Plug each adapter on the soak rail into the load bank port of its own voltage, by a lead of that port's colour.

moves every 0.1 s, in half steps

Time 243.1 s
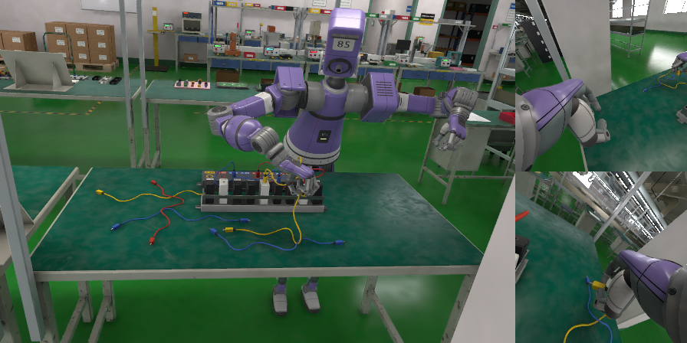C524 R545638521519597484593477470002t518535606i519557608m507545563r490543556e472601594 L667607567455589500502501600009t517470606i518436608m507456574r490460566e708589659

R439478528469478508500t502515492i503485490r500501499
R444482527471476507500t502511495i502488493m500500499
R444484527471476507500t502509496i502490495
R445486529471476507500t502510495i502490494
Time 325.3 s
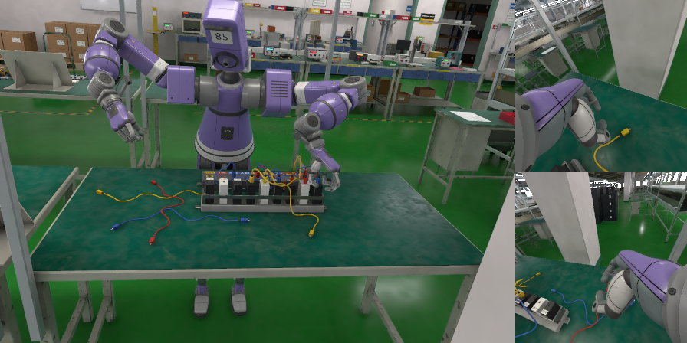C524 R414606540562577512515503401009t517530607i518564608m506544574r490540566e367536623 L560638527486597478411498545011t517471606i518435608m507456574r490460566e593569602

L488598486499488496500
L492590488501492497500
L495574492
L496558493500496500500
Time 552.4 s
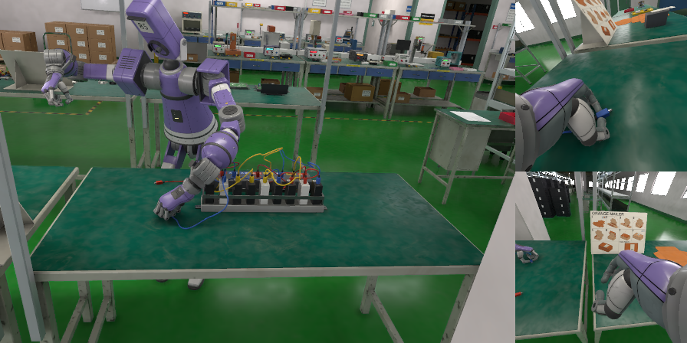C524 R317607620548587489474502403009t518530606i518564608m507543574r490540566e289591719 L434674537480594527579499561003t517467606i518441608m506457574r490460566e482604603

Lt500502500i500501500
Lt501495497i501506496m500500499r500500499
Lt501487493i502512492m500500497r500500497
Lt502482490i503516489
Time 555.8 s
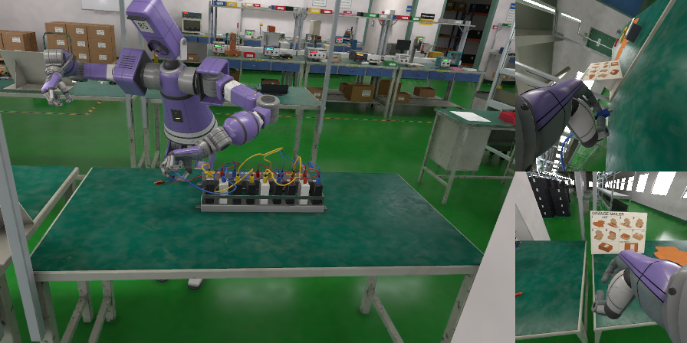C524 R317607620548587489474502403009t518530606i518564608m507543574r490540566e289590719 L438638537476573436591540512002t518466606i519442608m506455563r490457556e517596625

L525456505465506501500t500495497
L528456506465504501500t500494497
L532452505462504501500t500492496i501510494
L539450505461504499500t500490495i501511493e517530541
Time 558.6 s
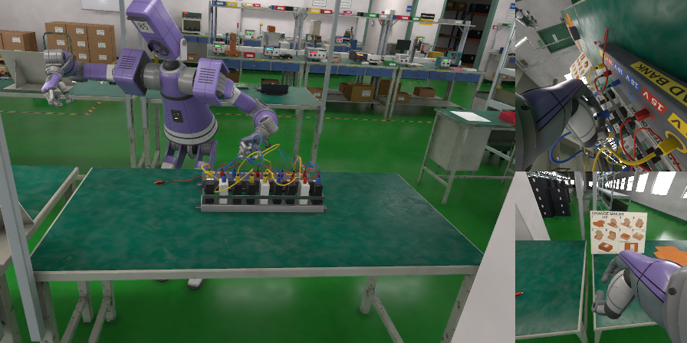C524 R317607620548587489474502403009t518530606i518564608m507543574r490540566e289591719 L503644600519531407598491517002t517466606i518443608m506454562r490457555e508624720

L486540497501500502500i502511493
L489526498t501492496i502509494
L494512499t501491496i502510495
hold
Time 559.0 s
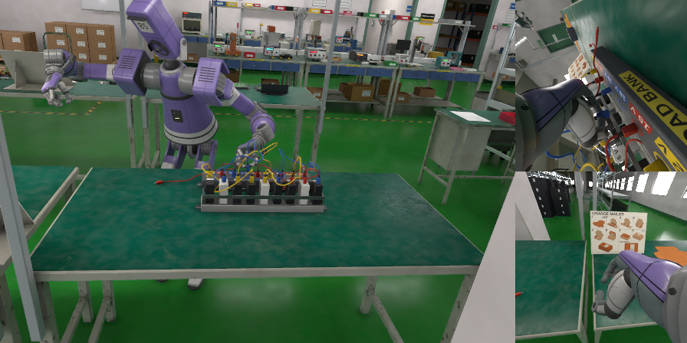C524 R317607620548587489474502403009t518530606i518564608m507543574r490540566e289590719 L500650599518532407598492517002t517466606i518443608m506455563r490457556e506627719

hold
hold
hold
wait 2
L496510501503500505500
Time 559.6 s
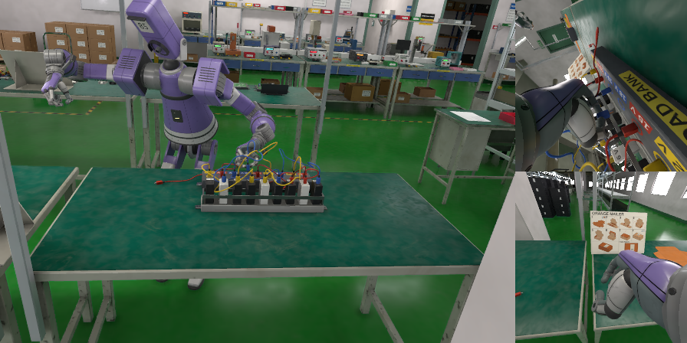C524 R317607620548587489474502403009t518530606i518564608m507543574r490540566e289590719 L500650600518532407598492517002t517466607i518443609m506455563r490457556e506627719

L494518502504500509500
L496520501503502508500
L498518501502500503500
L498512501501500502500
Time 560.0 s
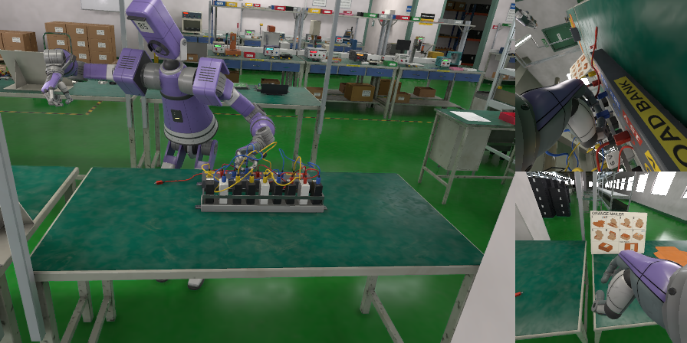C524 R317607620548587489474502403009t518530606i518564608m507543574r490540566e289590719 L499654600516535408599497516002t517466607i518443609m506455563r490457556e505629719

L500508500
L500506500
hold
L500504500
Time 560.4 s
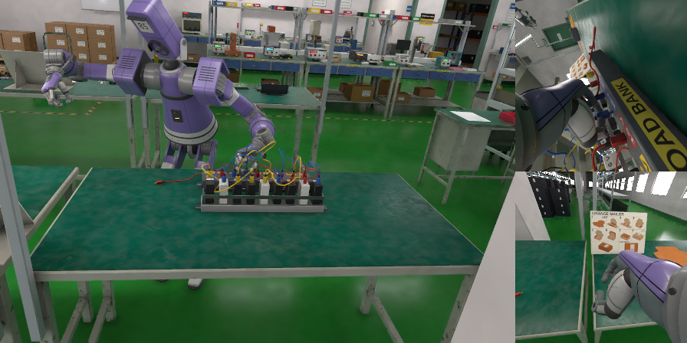C524 R317607620548587489474502403009t518530606i518564608m507543574r490540566e289590719 L499655600516535408599497516002t517466607i518443609m506455563r490457556e504629719

L500506500
L501506502t502489494i503511493
L501506502t503487493i503513492
L503506501t503486493i501515491
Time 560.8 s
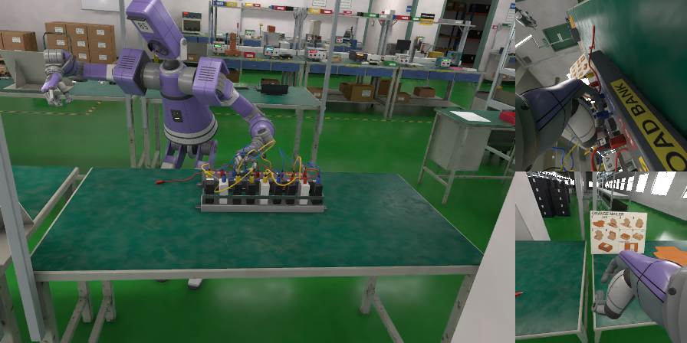C524 R317607620548587489474502403009t518530606i518564608m507543574r490540566e289590719 L499656600516535408599497516001t516465606i523444609m506455563r490457556e504630719

L504506499t503484492i499516490
Lt503482490i503518487
Lt504480488i505520485
hold
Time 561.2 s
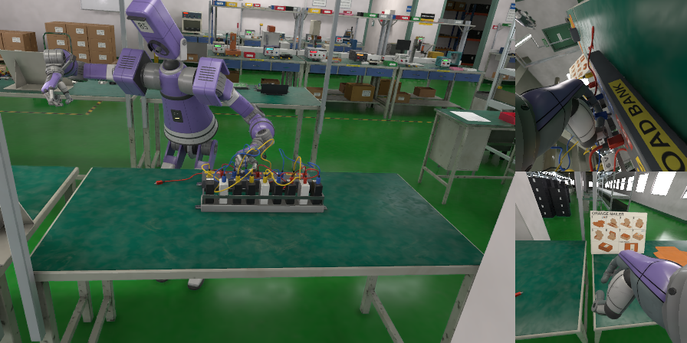C524 R317607620548587489474502403009t518530606i518564608m507543574r490540566e289590719 L499657600516535408599497516001t516465606i519443609m506455563r490457556e504630718

hold
hold
hold
L500504500
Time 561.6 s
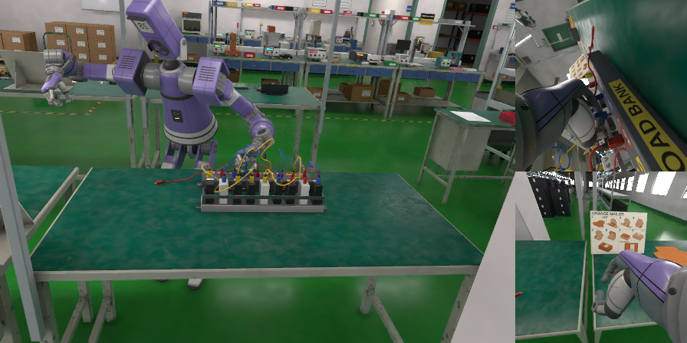C524 R317607620548587489474502403009t518530606i518564608m507543574r490540566e289590719 L499657600516535408599497516001t516465606i518443609m506455563r490457556e504630718

L503506501
L503506501
hold
L502506499
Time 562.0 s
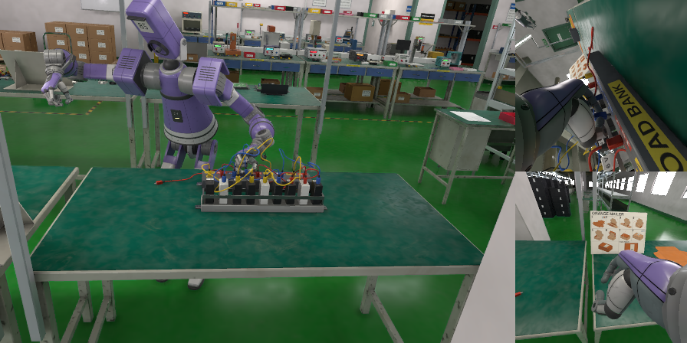C524 R317607620548587489474502403009t518530606i518564608m507543574r490540566e289590719 L499657600516535408599497516001t516465606i518443609m506455563r490457556e503630719

hold
hold
hold
L504506499
L504508499
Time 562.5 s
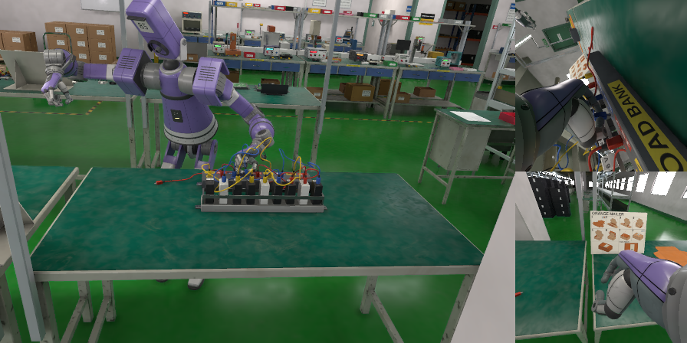C524 R317607620548587489474502403009t518530606i518564608m507543574r490540566e289590719 L499657600516535408599497516001t515465606i518443609m506455563r490457556e503630718

L504510499
L504514499
L504514499
L503510501
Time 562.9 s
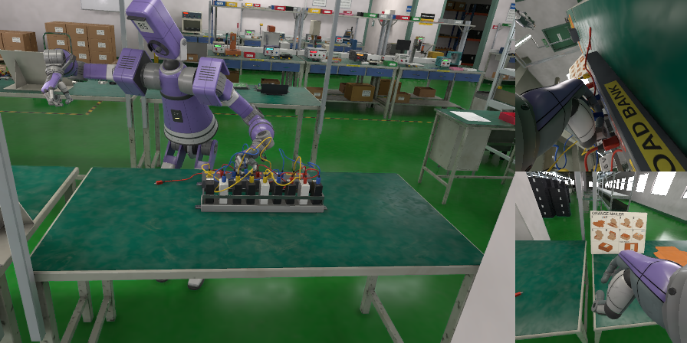C524 R317607620548587489474502403009t518530606i518564608m507543574r490540566e289590719 L499658600516535408599497516001t515465606i518443609m506455563r490457556e503631718

L503510501
hold
hold
L506510501
hold
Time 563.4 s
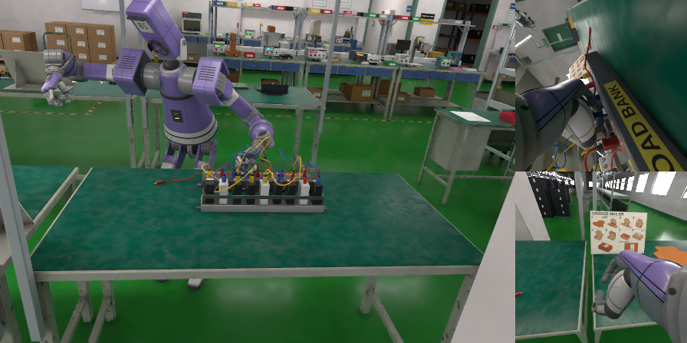C524 R317607620548587489474502403009t518530606i518564608m507543574r490540566e289590719 L499659600516535408599497516001t515465606i518443610m506455563r490457556e503631718

hold
L503502501
L500496500
L500494500
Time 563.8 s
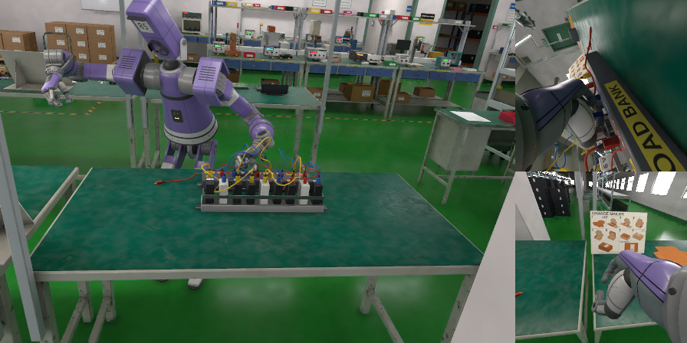C524 R317607620548587489474502403009t518530606i518564608m507543574r490540566e289590719 L499658600516536408599497516001t516465606i518443609m506455563r490457556e503631718

L500490500t504482490i504519487
L499490498499500506500t503487493i503515490m500499499r500500499e504496499
L499492498499500513500t502491496i502511493
L501494497501500516500t502491496
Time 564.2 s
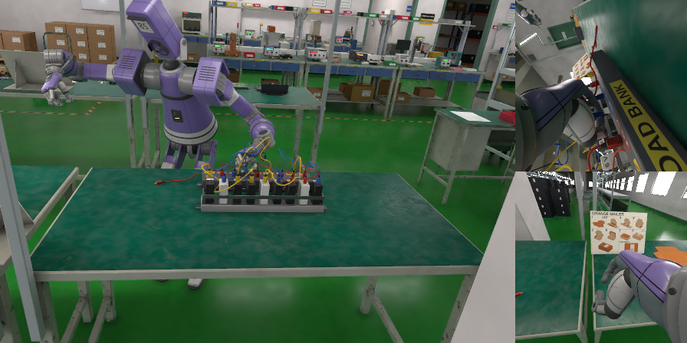C524 R317607620548587489474502403009t518530606i518564608m507543574r490540566e289590719 L499656600514536408599503516002t516465606i518443609m506454562r490457555e503631718

L501494497502500518500
L499494496500500514500m500501501
L498496497499500510500
L499498498
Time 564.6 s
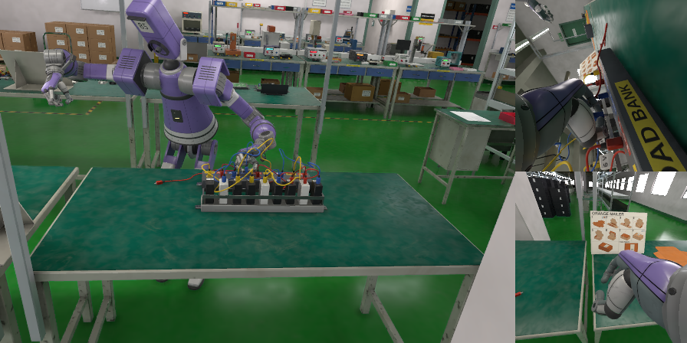C524 R317607620548587489474502403009t518530606i518564608m507543574r490540566e289590719 L499655599510538408598512516001t516465606i518443609m506455562r490457555e503632717

hold
hold
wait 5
L500504500
L500508500
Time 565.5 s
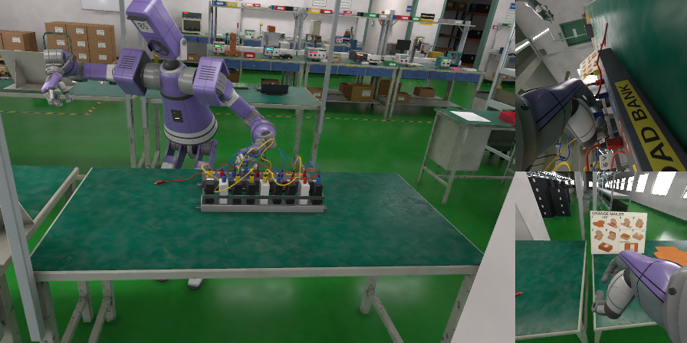C524 R317607620548587489474502403009t518530606i518564608m507543574r490540566e289590719 L499656599510538408598512516001t516465606i518443609m506455563r490457555e503632717

L500510500
L500510500
L500510500
L500508500
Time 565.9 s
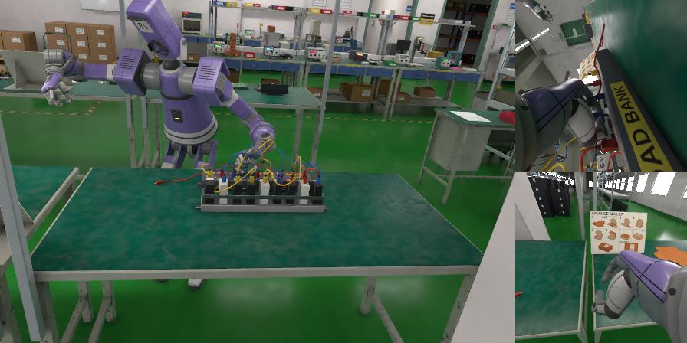C524 R317607620548587489474502403009t518530606i518564608m507543574r490540566e289590719 L499658599510538408598512516001t516465606i518443609m506455563r490457555e502634716

L500504500
L500504500
L500504500
L500504500
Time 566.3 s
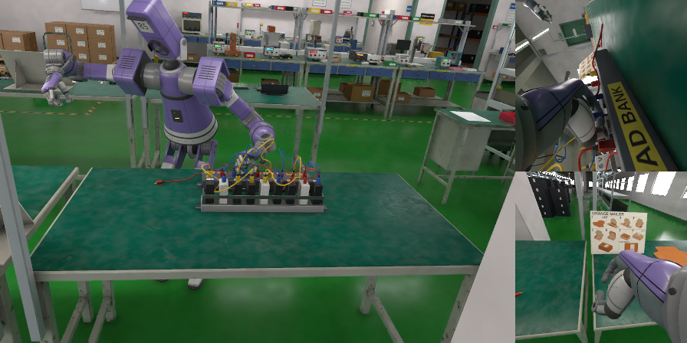C524 R317607620548587489474502403009t518530606i518564608m507543574r490540566e289590719 L499658599510538408598512516001t516465606i518443609m506455563r490457555e501634716

L500506500t503488494i503513492r500500501
Lt503486493i503515490
Lt504485492i504516489
Lt504483491i504518488
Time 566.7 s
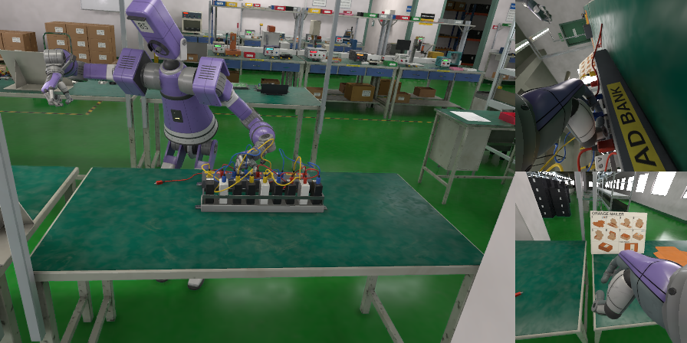C524 R317607620548587489474502403009t518530606i518564608m507543574r490540566e289590719 L499659599510538408598512516001t516465606i518443609m506455563r490457556e501634716

Lt504481489i504519486
Li505520485
hold
L500504500
hold
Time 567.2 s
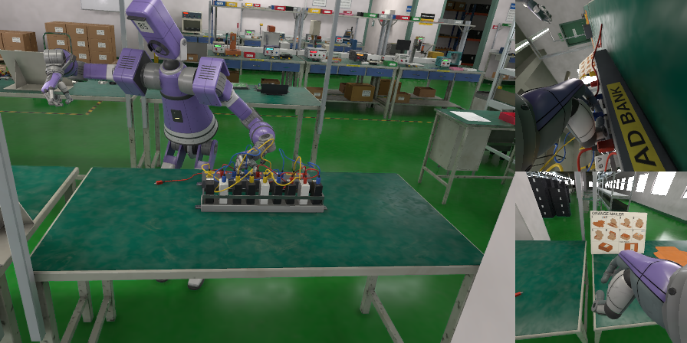C524 R317607620548587489474502403009t518530606i518564608m507543574r490540566e289590719 L499659599510538408598512516001t516465606i518443609m506455563r490457556e501634716

L500506500
hold
L502508499
L502508499
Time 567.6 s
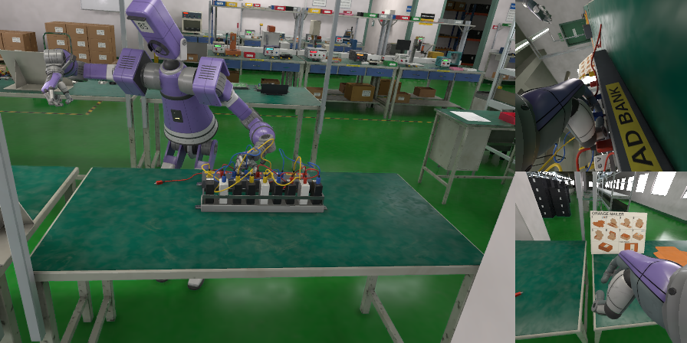C524 R317607620548587489474502403009t518530606i518564608m507543574r490540566e289590719 L499659599510538408598512516001t515465606i518443609m506455563r490457556e501634716

L502508499
hold
hold
hold
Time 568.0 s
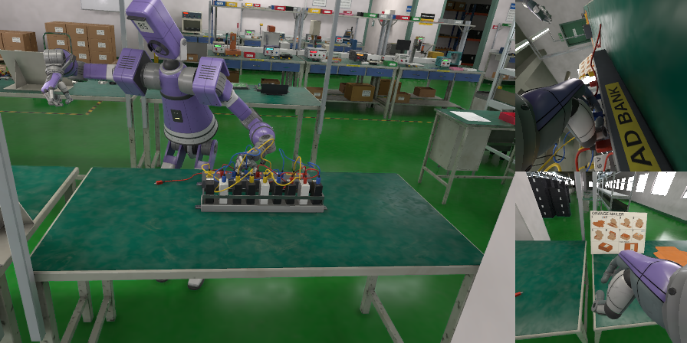C524 R317607620548587489474502403009t518530606i518564608m507543574r490540566e289590719 L499659599510538408598512516001t515465606i518443609m506455563r490457556e501635716

hold
L502508499
L503510501
L501512502
hold
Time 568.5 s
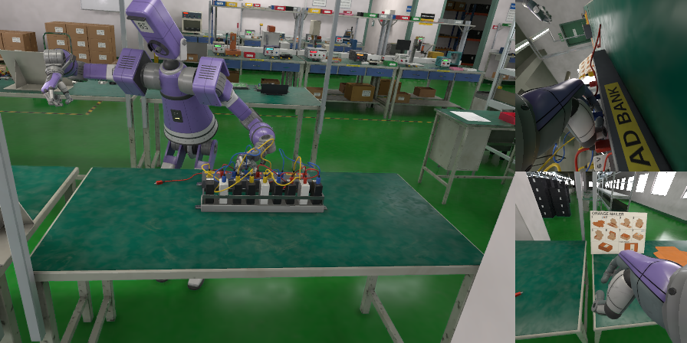C524 R317607620548587489474502403009t518530606i518564608m507543574r490540566e289590719 L499660599510537408598512516000t515465606i518443609m506455563r490457556e501635716

L503512501
L501512502
hold
L501508502
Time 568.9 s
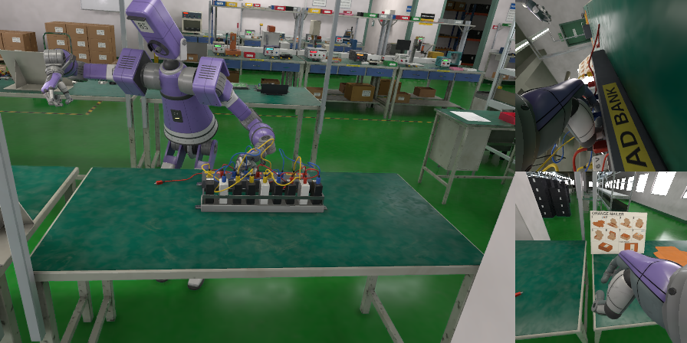C524 R317607620548587489474502403009t518530606i518564608m507543574r490540566e289590719 L499660599510537408598512516000t515464605i518443609m506455563r490457556e501635716

hold
hold
L501504502t505485492i504517488
L501502502t504489495i503513492
L500498500t503492497i502511494
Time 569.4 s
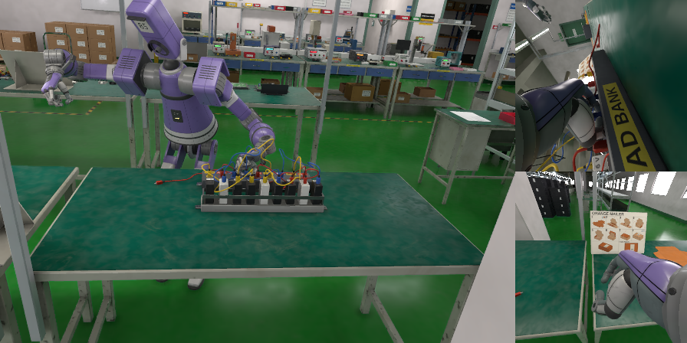C524 R317607620548587489474502403009t518530606i518564608m507543574r490540566e289590719 L499660599510538408598512516000t515465606i518443609m506455563r490457556e501635716

L500496500t503494498i502509495
Lt502496498i501507496
L500498500t502497499i501505497m500500501r500500501
Lm500500503r500501502
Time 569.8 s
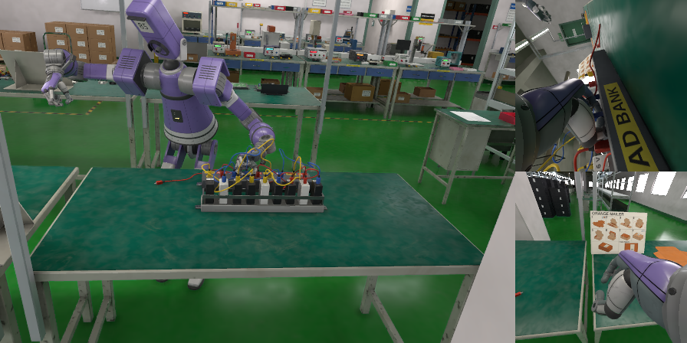C524 R317607620548587489474502403009t518530606i518564608m507543574r490540566e289590719 L499660599510538408598512516002t517466606i518443609m506455563r490457556e501635716

Lt501497499m500501504r500501503
Lr500501503
hold
Lm500500502
Li501504498r500501501
Lt501497499m500500502r500501501
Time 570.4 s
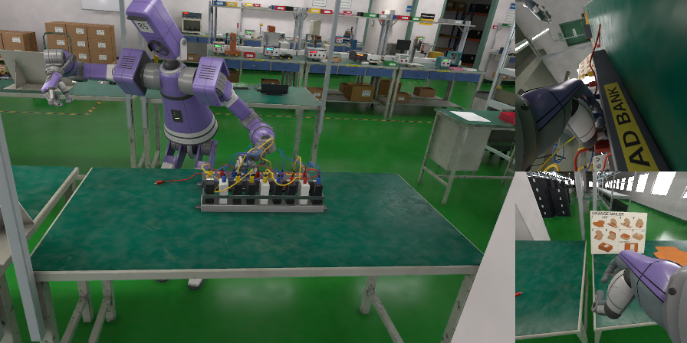C524 R317607620548587489474502403009t518530606i518564608m507543574r490540566e289590719 L499660599510538408598512516001t517466606i518443609m506456568r490459560e501635716

Lt501499499i501501498m500500502r500501502
Lt501502500i500496499m500501503r500501504
Lt501504501i499493498m500501504r500501505
Lt500505502m500500505
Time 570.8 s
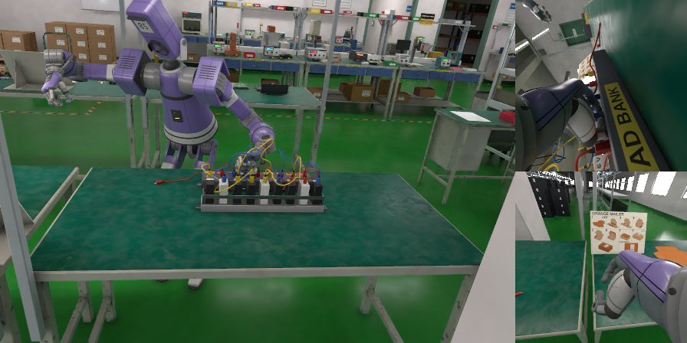C524 R317607620548587489474502403009t518530606i518564608m507543574r490540566e289590719 L499660599510538408598512516005t518467606i518439608m506457572r490460565e501635716

Lt500504501i499495500
Lt500504500i499497500
Li500499500
L503500501t500504500m500499500
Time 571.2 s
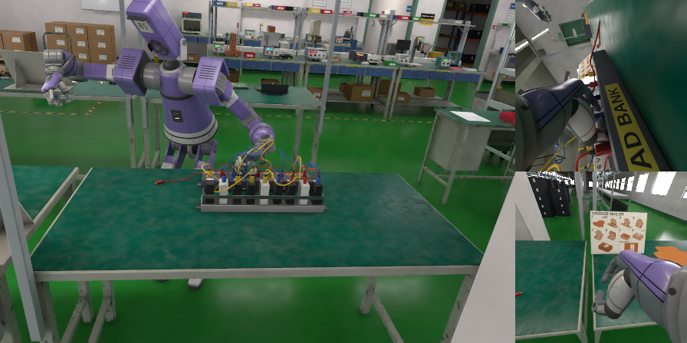C524 R317607620548587489474502403009t518530606i518564608m507543574r490540566e289590719 L499660599510538408598512516007t518468606i518436607m506457574r490460566e501635716

L501496509t500505501e503490508
L503488519i500500501
L503480534
L501474542t500499500
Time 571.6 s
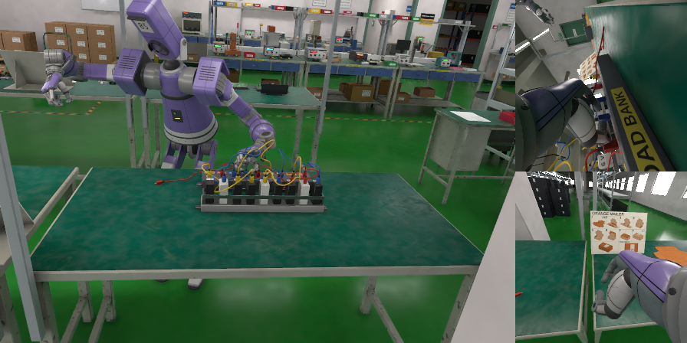C524 R317607620548587489474502403009t518530606i518564608m507543574r490540566e289590719 L499656605510538408598512516012t517473607i518435608m506456574r490460566e500632720

L502476539t500498500
L502482532
L503486522
L502490513t500499500
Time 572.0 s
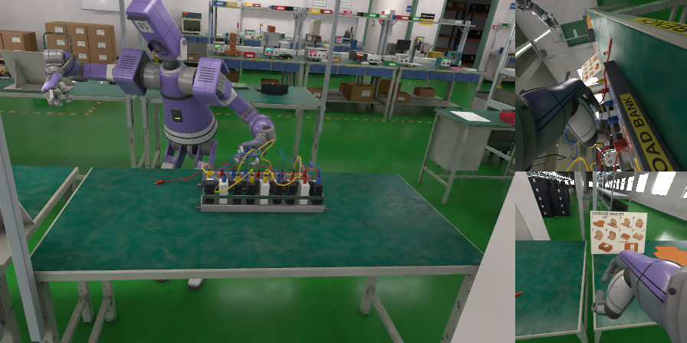C524 R317607620548587489474502403009t518530606i518564608m507543574r490540566e289590719 L500652611510538408598512516010t517471607i518436608m506456574r490460566e496629726

L500496507
hold
hold
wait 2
L500504493501498497500
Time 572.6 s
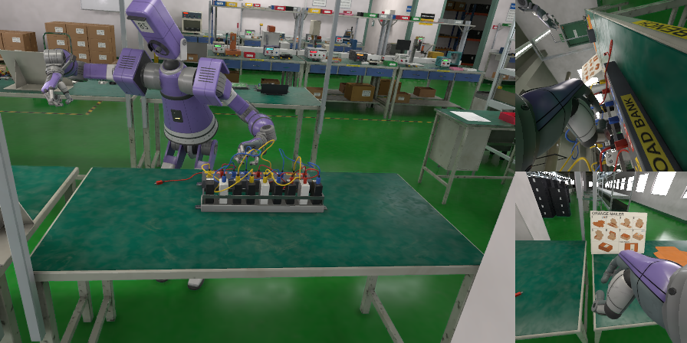C524 R317607620548587489474502403009t518530606i518564608m507543574r490540566e289590719 L500652612510538408598512516010t517470607i518436608m506456574r490460566e496628727

L500508481502498492500
L498514468502496489500e526496485
L498518461501494487500
L496516462501494487500
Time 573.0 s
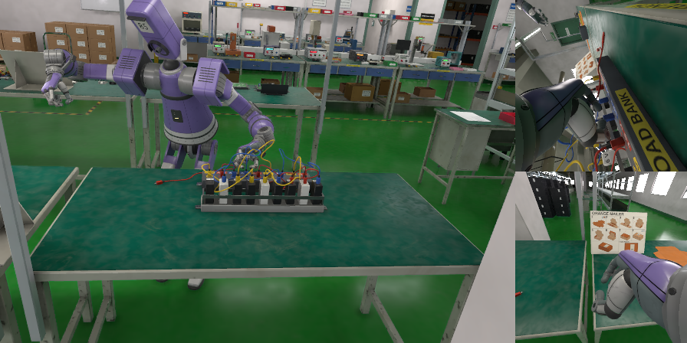C524 R317607620548587489474502403009t518530606i518564608m507543574r490540566e289591719 L500655605516538409598505519010t517470607i518436608m506456574r490460566e500628723

L497514466502496492500
L498510475
L501508483501500497500
hold
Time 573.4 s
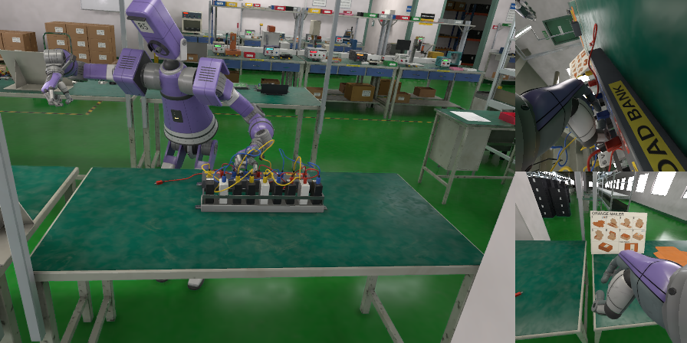C524 R317607620548587489474502403009t518530606i518564608m507543574r490540566e289590719 L500657600519538409598500520009t517470607i518436608m506456574r490460566e504629719

hold
L499502498t500498500i500503500
Lt500496500i500505500
Li501505500
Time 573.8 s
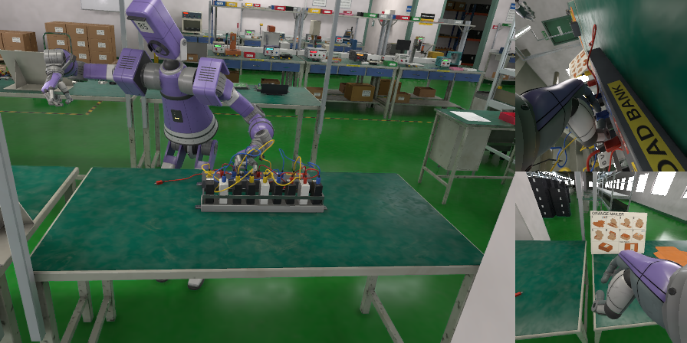C524 R317607620548587489474502403009t518530606i518564608m507543574r490540566e289590719 L499658600519538409598500520006t518468607i518438608m506456574r490460566e504630719

Lt500497500i501505500
L502500499t500498500i501505500
Lt500499498i500504498
Lt501491494i502511493m500500498r500499498
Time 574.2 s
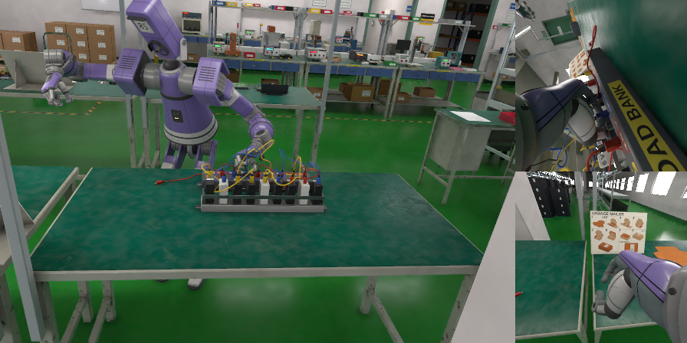C524 R317607620548587489474502403009t518530606i518564608m507543574r490540566e289590719 L499658599519538409598500520003t518466607i518442609m506456574r490460566e504630719

Lt502483490i503517489m500500497r500500497
Lt502481489i504518488m500500497
Lm500500497r500500497
Li504519487m500500497r500500497
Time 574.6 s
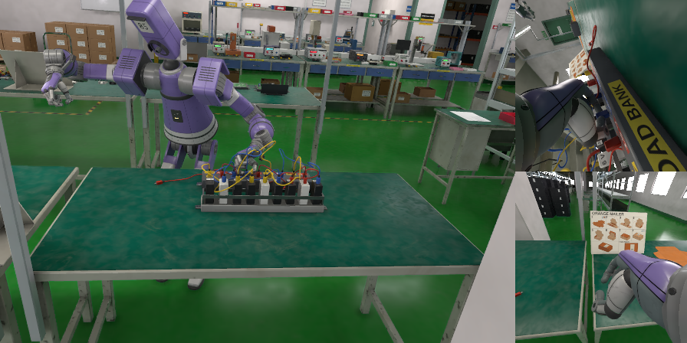C524 R317607620548587489474502403009t518530606i518564608m507543574r490540566e289590719 L499658599519537409598500520001t518465606i519442608m506456571r490460562e504630719

Lm500500497
Lt502481489m500500497r500499497
hold
Lm500500497r500499497
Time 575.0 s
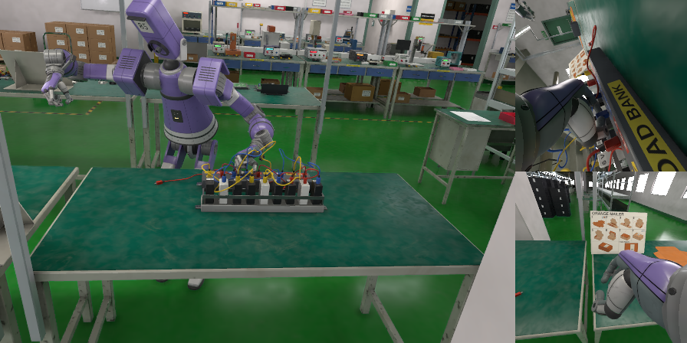C524 R317607620548587489474502403009t518530606i518564608m507543574r490540566e289590719 L500658599519538409598500520001t518465606i518442609m507456567r490459559e504630719

hold
Lm500500497r500499498
hold
hold
L500502500
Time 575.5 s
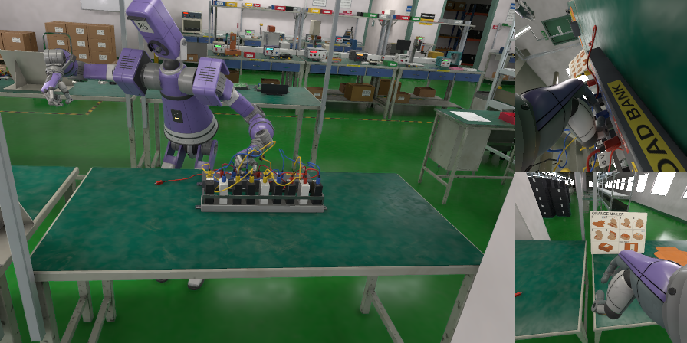C524 R317607620548587489474502403009t518530606i518564608m507543574r490540566e289590719 L500658599519538409598500520001t518465606i518442609m507456563r490458556e504630719

L500504500
L500506500
L501508502
L501510502
